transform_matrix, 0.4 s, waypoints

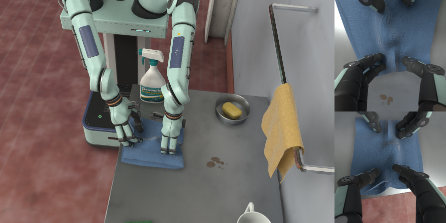R 757 192 911, 15 44 -89, 98 -16 9, 41, tips 0 -39 177, 15 14 179, -15 36 179. L 777 327 908, 1 0 -100, -99 12 -1, 44, tips 0 42 176, 15 -27 178, -15 -22 178. Camera 1562 323 2033, -64 -2 -77, -8 100 5
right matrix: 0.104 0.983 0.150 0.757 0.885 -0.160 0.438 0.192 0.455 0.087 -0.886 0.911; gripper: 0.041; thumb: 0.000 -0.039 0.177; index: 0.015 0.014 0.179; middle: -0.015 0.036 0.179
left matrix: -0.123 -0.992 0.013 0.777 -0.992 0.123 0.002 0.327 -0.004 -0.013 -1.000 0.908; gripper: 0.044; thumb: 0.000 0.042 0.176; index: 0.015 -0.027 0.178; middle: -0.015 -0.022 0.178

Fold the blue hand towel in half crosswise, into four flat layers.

right matrix: 0.107 0.984 0.139 0.755 0.886 -0.158 0.435 0.192 0.450 0.077 -0.890 0.904; gripper: 0.021; thumb: 0.000 -0.038 0.177; index: 0.015 0.005 0.178; middle: -0.015 0.028 0.179
left matrix: -0.123 -0.992 0.009 0.776 -0.992 0.123 0.002 0.327 -0.003 -0.009 -1.000 0.903; gripper: 0.037; thumb: 0.000 0.042 0.177; index: 0.015 -0.022 0.178; middle: -0.015 -0.014 0.177
